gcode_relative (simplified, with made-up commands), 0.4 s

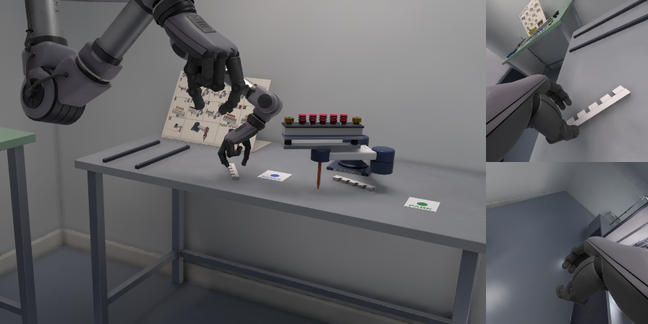R 480 -320 408, 1 0 -100, 100 -1 1, 32, tips 15 23 124, 23 71 125, 5 71 125, -11 40 66, -27 37 59. L 108 487 54, 0 0 -100, 82 57 0, 40, tips 15 -19 124, 23 -74 125, 5 -74 126, -11 -40 66, -27 -38 59. Base. Camera 902 -1062 564, -43 86 -28, 89 45 3

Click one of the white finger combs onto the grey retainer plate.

T1 G91 G1 X0.0 Y0.0 Z0.0 A0.0 B0.0 C0.0 S32.5
T2 G91 G1 X-0.4 Y-0.6 Z-27.7 A-0.4 B0.4 C0.0 S39.9
